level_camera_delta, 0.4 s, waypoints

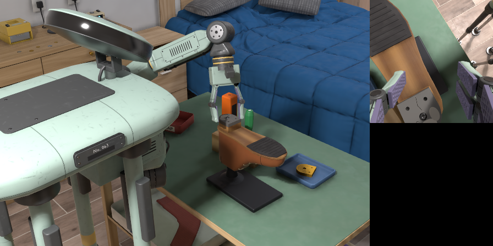R 105 682 1320, 6 92 -38, -99 0 -16, 66. Base. Camera 951, -2 47 88, 100 4 0

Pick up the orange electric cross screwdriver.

R482486625472458490500 B500500500
